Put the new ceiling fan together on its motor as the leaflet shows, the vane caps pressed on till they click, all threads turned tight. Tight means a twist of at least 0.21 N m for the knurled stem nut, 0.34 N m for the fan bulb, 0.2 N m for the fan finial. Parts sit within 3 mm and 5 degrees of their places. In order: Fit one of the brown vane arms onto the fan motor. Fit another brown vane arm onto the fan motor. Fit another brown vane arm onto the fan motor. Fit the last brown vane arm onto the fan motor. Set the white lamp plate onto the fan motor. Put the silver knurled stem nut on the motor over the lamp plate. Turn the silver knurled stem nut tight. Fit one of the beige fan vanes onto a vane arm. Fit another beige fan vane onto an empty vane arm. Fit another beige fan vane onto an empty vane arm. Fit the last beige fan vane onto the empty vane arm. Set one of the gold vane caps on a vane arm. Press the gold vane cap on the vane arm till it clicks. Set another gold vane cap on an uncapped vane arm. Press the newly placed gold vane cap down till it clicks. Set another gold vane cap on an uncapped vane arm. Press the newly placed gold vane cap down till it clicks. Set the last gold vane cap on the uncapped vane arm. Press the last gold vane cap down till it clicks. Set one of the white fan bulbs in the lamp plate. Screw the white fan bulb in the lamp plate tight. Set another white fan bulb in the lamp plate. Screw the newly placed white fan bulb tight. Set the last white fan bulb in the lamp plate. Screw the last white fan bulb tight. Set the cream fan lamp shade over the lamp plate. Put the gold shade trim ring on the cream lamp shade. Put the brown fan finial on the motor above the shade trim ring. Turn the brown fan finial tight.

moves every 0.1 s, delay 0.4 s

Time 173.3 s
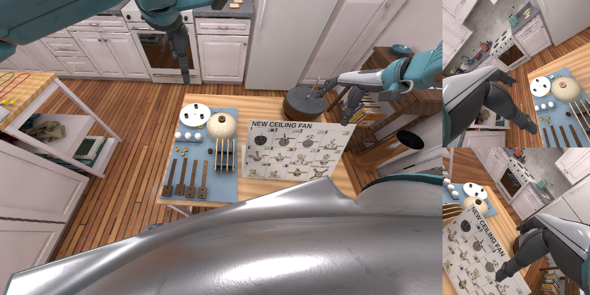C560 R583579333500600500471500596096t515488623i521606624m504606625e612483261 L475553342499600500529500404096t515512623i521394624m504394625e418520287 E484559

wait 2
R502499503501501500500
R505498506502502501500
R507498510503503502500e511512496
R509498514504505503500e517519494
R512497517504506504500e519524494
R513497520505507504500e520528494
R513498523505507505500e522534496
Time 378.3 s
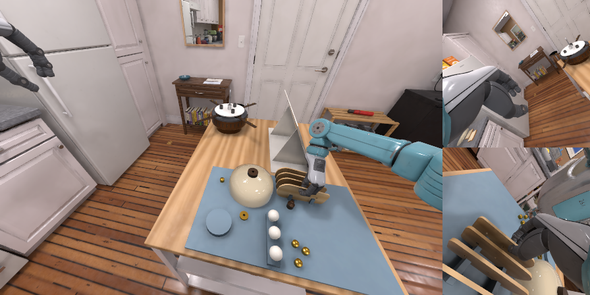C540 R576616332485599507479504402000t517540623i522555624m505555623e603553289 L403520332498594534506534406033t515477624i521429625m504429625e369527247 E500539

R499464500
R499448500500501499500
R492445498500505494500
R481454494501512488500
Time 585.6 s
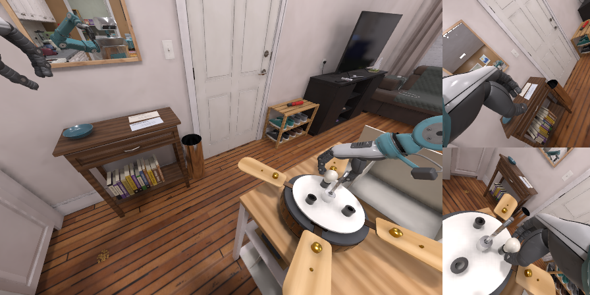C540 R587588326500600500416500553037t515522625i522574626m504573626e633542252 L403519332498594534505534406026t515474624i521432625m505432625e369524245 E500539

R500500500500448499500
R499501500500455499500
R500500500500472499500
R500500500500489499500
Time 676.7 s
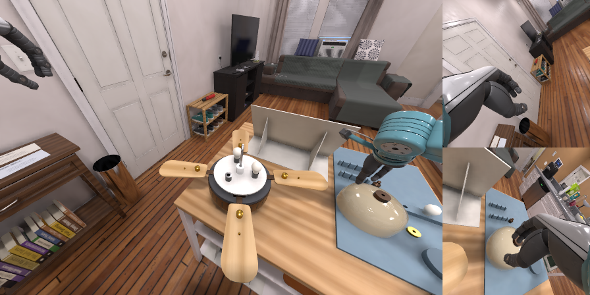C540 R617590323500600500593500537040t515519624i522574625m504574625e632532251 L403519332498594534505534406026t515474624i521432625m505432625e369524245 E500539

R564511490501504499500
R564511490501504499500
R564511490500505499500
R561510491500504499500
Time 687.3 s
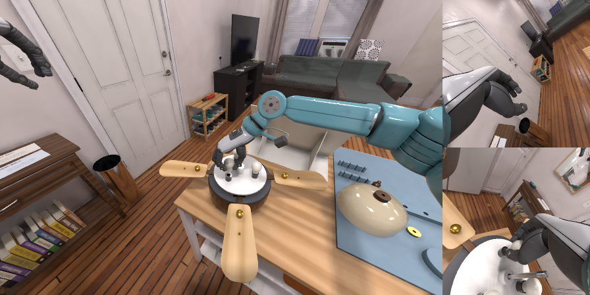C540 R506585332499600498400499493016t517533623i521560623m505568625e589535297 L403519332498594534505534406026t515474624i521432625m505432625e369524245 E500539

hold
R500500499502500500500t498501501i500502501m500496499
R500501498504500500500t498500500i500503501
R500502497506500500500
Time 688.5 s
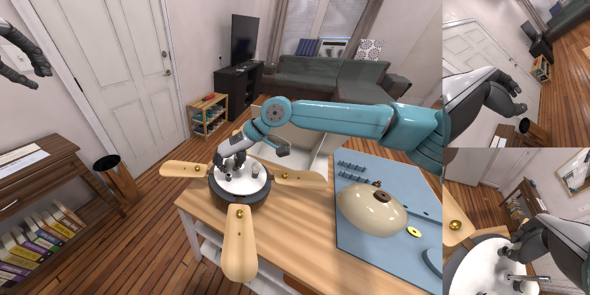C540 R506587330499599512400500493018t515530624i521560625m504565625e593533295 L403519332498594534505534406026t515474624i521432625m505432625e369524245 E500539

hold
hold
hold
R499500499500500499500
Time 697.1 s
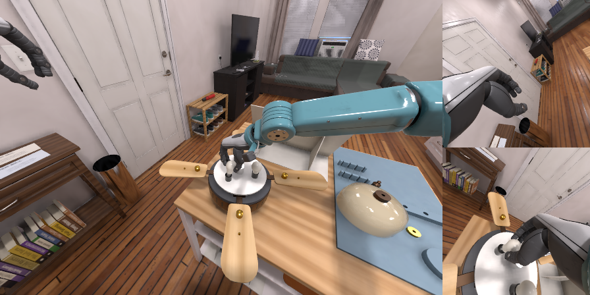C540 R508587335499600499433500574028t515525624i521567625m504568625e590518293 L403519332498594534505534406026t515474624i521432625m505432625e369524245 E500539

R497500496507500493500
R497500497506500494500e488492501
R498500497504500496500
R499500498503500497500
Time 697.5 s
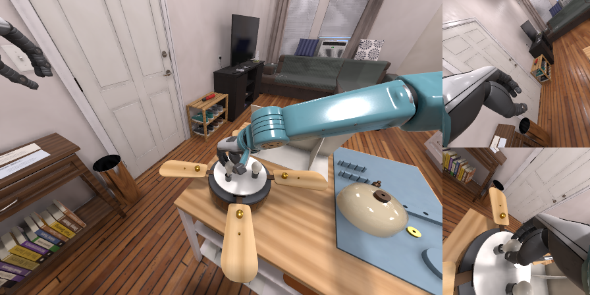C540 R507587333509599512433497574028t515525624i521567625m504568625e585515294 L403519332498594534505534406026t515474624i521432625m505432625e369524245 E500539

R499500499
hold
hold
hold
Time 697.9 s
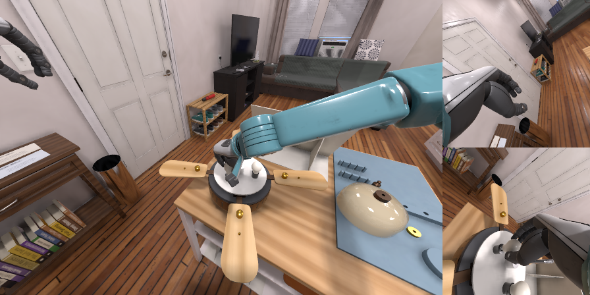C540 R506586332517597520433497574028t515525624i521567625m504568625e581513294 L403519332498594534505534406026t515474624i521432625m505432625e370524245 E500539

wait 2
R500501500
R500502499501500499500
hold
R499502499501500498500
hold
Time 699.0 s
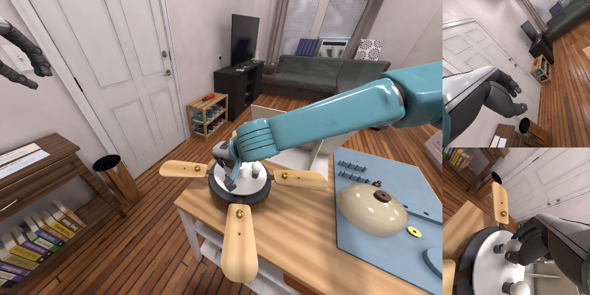C540 R505587332520596522433497574028t515525624i521567625m504568625e580513294 L403519332498594534505534406026t515474624i521432625m505432625e369524245 E500539

hold
hold
hold
hold
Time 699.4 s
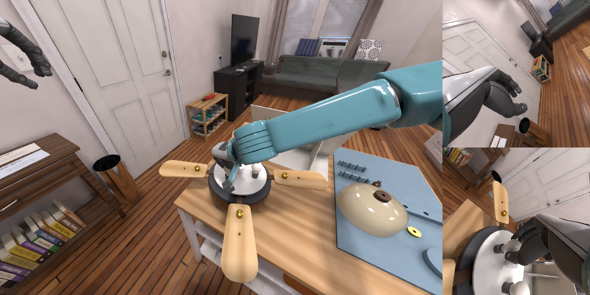C540 R505587332521595523433497574028t515525624i521567625m504568625e579513294 L403519332498594534505534406026t515474624i521432625m505432625e369524245 E500539

hold
R500500501500507500500
R499500501500514500500
R499500501500522500500
R499501502500528500500
R499501502500533500500e465498504
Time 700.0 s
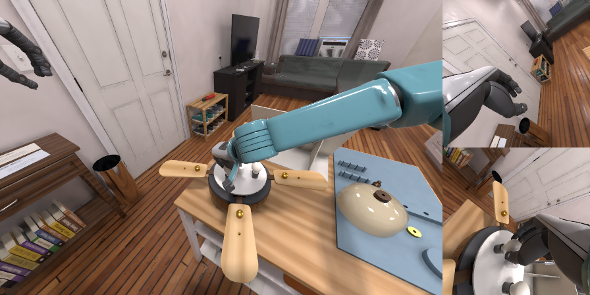C540 R505587332520595522433497575028t515525625i521567625m504568625e578513295 L403519332498594534505534406026t515474624i521432625m505432625e369524245 E500539

R499500503500536500500
R499501503500536500500
R499501503500534500500
R500500502500530500500
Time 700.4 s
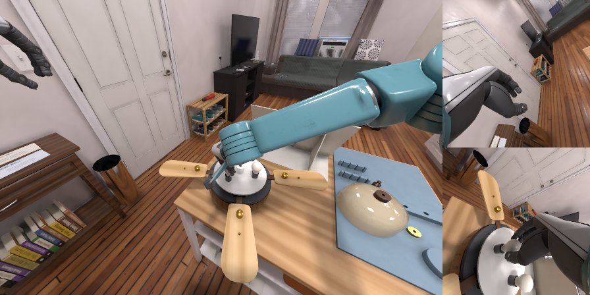C540 R505587332527595514463497593028t515525625i521567625m504568625e567512297 L403519332498594534505534406026t515474624i521432625m505432625e369524245 E500539

R500500502500524500500
R500500501500516500500e488511503
R500500500500509500500
R500501500500504500500
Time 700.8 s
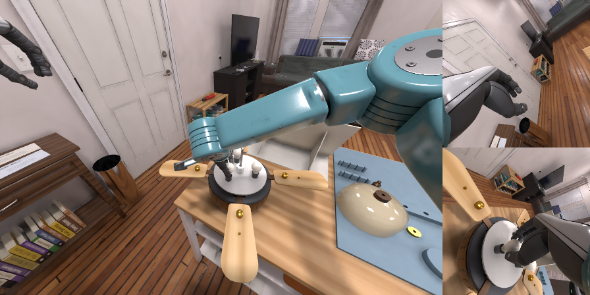C540 R505587333530595499514497599028t515525625i521567625m504568625e554515298 L403519332498594534505534406026t515474624i521432625m505432625e369524245 E500539

hold
hold
hold
Rt500507498i500496499m500498499e503506502
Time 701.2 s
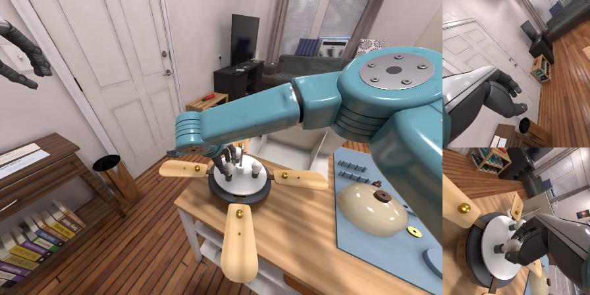C540 R505587333529595492535497594028t515525625i521567625m504568625e550518298 L403519332498594534505534406026t515474624i521432625m505432625e369524245 E500539

R500500500t500501500i500500501m500499500
Rt500499500i500501500m500501500e503509503
R500500500500499500500t500498500i500501500m500502500
R500500499500491503500t500498500i500502499m500502500
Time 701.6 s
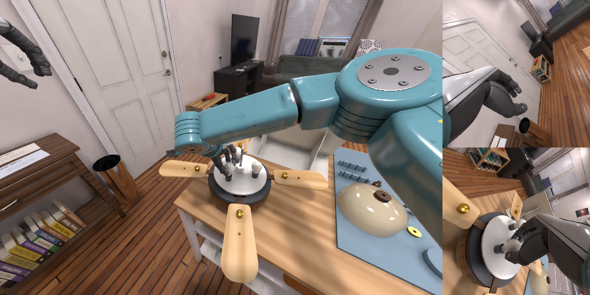C540 R505587333529595493535497594028t514525625i521567625m504568625e551519299 L403519332498594534505534406026t515474624i521432625m505432625e369524245 E500539

R501500499499481507500t500497500i500503500m500503500
R503499499498471511500t500496500i500505500m500505500
R504499498498464514500t501497500m500504500
R505499498497457517500i500503500
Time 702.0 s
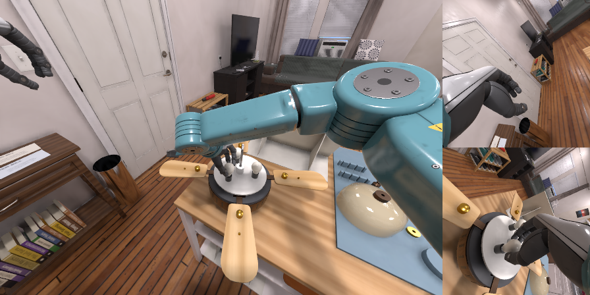C540 R505588333528596494530497595032t514522625i521569625m503570625e554522300 L403520332498594534505534406026t515474624i521432625m505432625e370524245 E500539

R505499499497452517500m501500500e571517486
R504499500497452511500e554514485
R502500501499454505500e532510489
R500499501500457502500
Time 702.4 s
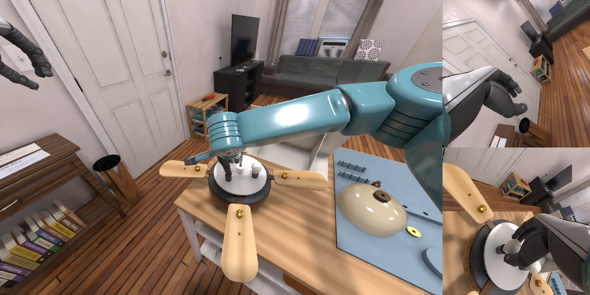C540 R506588333510599500479502598040t515519625i521573625m503575625e578523299 L403519332498594534505534406026t515474624i521432625m505432625e369524245 E500539

R500500501500459500500
R500500502500460500500e501523503
R500501501500461500500e497531505
R500501500500463500500
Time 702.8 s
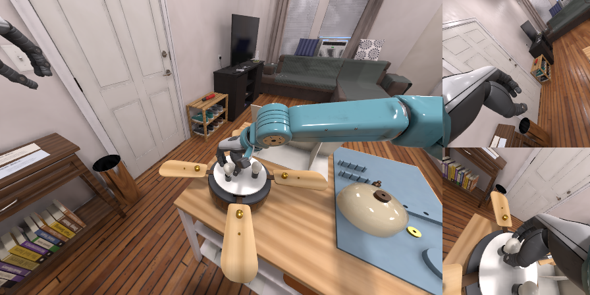C540 R506587332500600500422500563040t515519625i521574625m504574625e594528294 L403519332498594534505534406026t515474624i521432625m505432625e370524245 E500539

R500500500500471500500
R500500500501485500500
R500500499
R500500499500500500500
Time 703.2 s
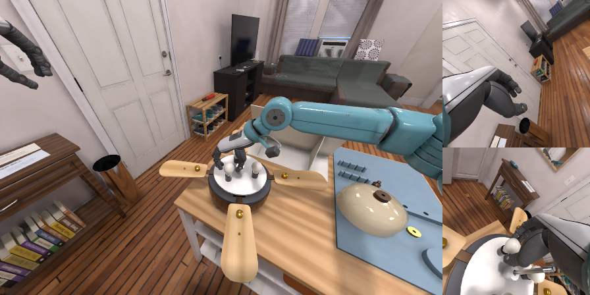C540 R506587333500600500401500512040t515519625i521574625m504574625e592538296 L403519332498594534505534406026t515474624i521432625m505432625e369524245 E500539

hold
hold
hold
Rt500504500i500498500m500498500
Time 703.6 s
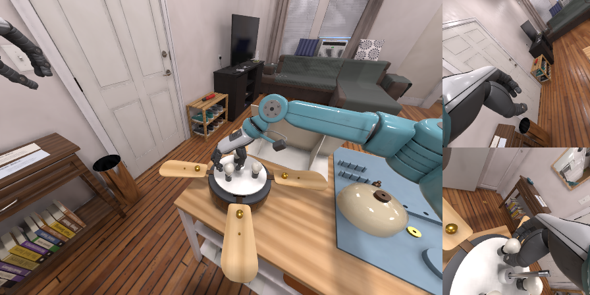C540 R506587333499600500400499499040t515519625i521574625m504574625e590540297 L403519332498594534505534406026t515474624i521432625m505432625e369524245 E500539

Rt500506500i500495500m500495500
hold
R500500500500503500500t500505500i500495500m500495500
R500500500500515500500t500500499i500501500m500495500
R500500500500527500500i500501500m500495500
R500500500500536500500t500502500i500499500m499500500
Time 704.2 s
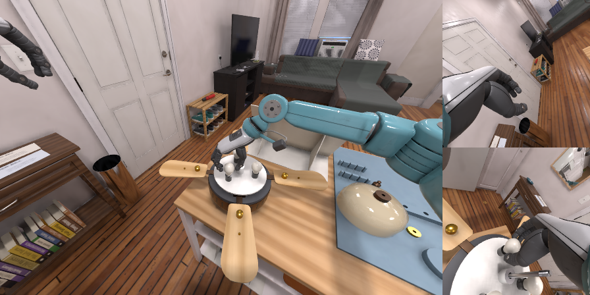C540 R506587333499600500400499499034t515523625i521571625m504571625e590540297 L403519332498594534505534406026t515474624i521432625m505432625e369524245 E500539

R500500500500540500500t501508499i500495499m500500499
R500500499500541500500t501512498i500492498m500498498
R500500499500543500500t501513497i500491498m500496498
R499499500500545501500m500496499
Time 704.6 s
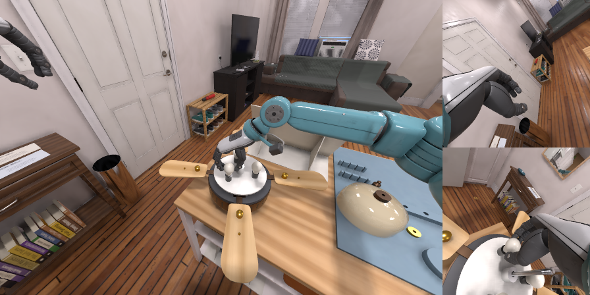C540 R506587333500600500403500526031t515523624i521571625m504567626e594535295 L403519332498594534505534406026t515474624i521432625m505432625e369524245 E500539

R499499500500549501500
R499499500500554501500t503511497
R498499500500555500500t503511498i499492498e456493513
R498499501500551500500
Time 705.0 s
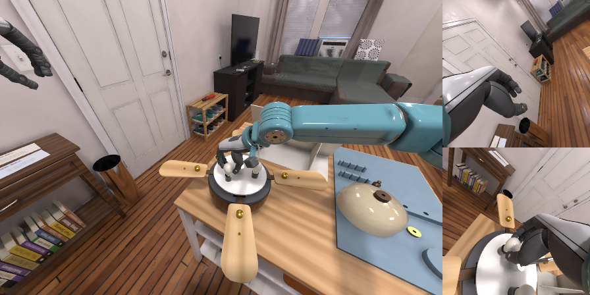C540 R506588332500600500436500577028t514526624i522569625m504568625e591529295 L403519332498594534505534406026t515474624i521432625m505432625e369524245 E500539

R499499500500537500500
hold
R499499500500505499500
Rt505512497
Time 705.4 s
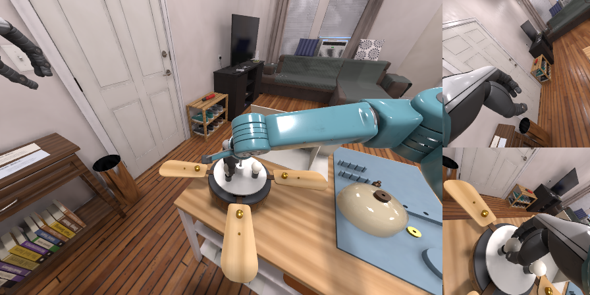C540 R506588332499600500506500600028t513525624i522569625m504567625e575528300 L403519332498594534505534406026t515474624i521432625m505432625e369524245 E500539

hold
hold
Rt502505499i500497499m500499499
Rt499500500i500499500m500501500
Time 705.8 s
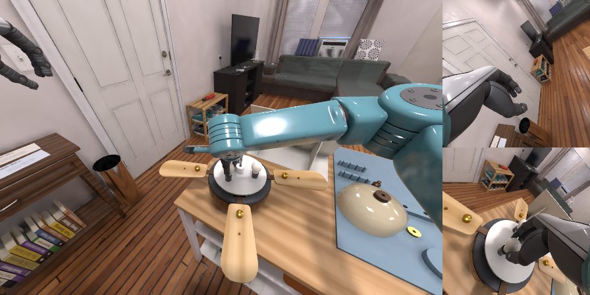C540 R506588332500600501530499595027t513526624i521569625m504567625e571528301 L403519332498594534505534406026t515474624i521432625m505432625e369524245 E500539

R499499501499491500500t499499500i500501500
R499499501499477500500t499498500i500502500m500502500e522498496
R500499500499461500500t500498500i500502500m500502500
R501500500500449500500t500498500i500503500m500503500e545502488
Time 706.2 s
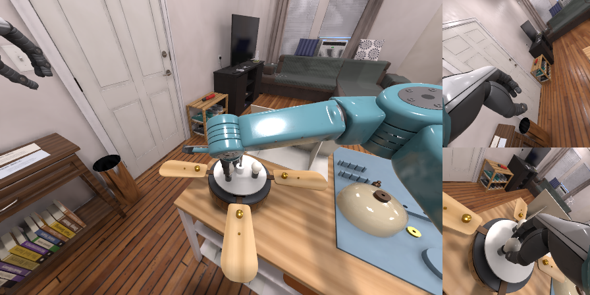C540 R506588332500600501530499595028t514525624i521569625m504567625e571528301 L403519332498594534505534406026t515474624i521432625m505432625e369524245 E500539

R502500499500446501500t500498500i500501500
R502500499500449501500t500499500e535504487
R501501500500452500500t501499500
R500500501500456500500
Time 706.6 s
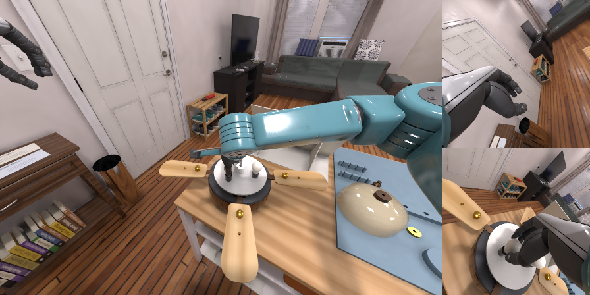C540 R506587333500600500489500599033t513522624i522571625m504570625e583528298 L403519332498594534505534406026t515474624i521432625m505432625e370524245 E500539

R500500501500459501500t501500500
R500500501500459500500t501500500m500501500
R500500501500456500500e490532507
R500500500500456500500t501500500
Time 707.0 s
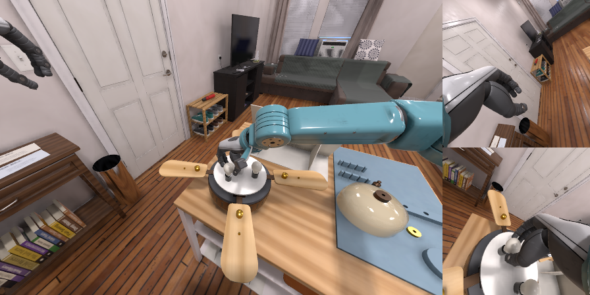C540 R506587332500600500425500566036t513521624i522572625m504572625e594530294 L403519332498594534505534406026t515474624i521432625m505432625e369524245 E500539

R500501500500471501500
hold
hold
hold
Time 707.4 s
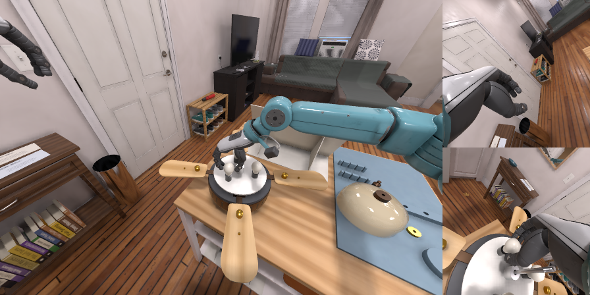C540 R506587333500600500401500511036t514521624i522572625m504572625e591541297 L403519332498594534505534406026t515474624i521432625m505432625e369524245 E500539

Rt500505500i500496500m500495500
hold
Rt500505500i500496500
R501500500501503499500t500499500i499500500m500495500
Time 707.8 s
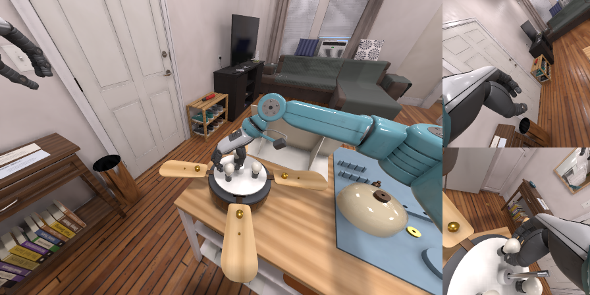C540 R506587333499600500400499494037t515521624i522572625m504573625e589543297 L403519332498594534505534406026t515474624i521432625m505432625e369524245 E500539

R501500500500515499500m500495500
R500500500500528500500t501502500i500499500m501500500
R500500499500536500500t501507499i500495499m501499499
R501500499500540500500t501512498i500492499m500498499
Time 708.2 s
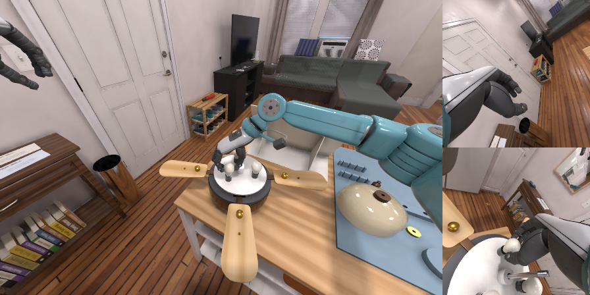C540 R506587333500600500400500495031t515523625i522570626m504568625e589542297 L403519332498594534505534406026t515474624i521432625m505432625e369524245 E500539

R500500499500542501500t501513497i499491498m500496498
R500500499500544501500m500495498
R499500500500545501500i499491498m500494498
R499500500500549500500i500491498
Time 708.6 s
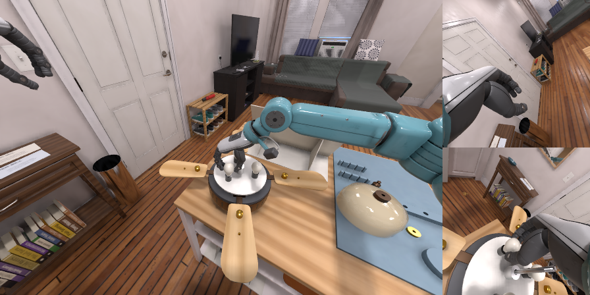C540 R506588333501600500409500542029t515525624i521569625m504568625e594537295 L403519332498594534505534406026t515474624i521432625m505432625e369524245 E500539

R499499500499555500500
R499499500500557500500
R499499500500555500500e454496512
R499499500500539500500
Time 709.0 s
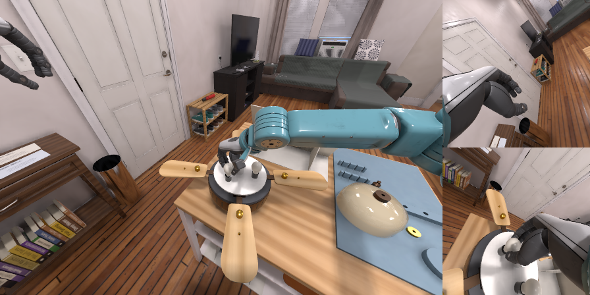C540 R506588333500600500446500584027t514526624i521569625m504567625e592533295 L403519332498594534505534406026t515474624i521432625m505432625e369524245 E500539

R499499500500519500500
Rt503513497m501496499
hold
hold
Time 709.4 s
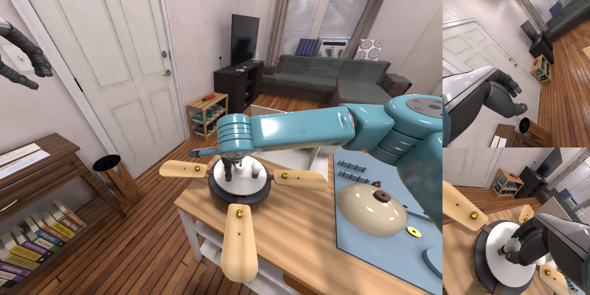C540 R506588333499600500526500597028t514525624i522568625m504567625e573532301 L403519332498594534505534406026t515474624i521432625m505432625e370524245 E500539

hold
Rt503509499i499495499m500497499
R499499500500497500500t501503500i500498500m500499500
R500499500500485500500t500499500i500501500m500501500
R500500500500471500500t500499500i500501500m500502500
R500500500500457500500t500498500i500502500m500502500
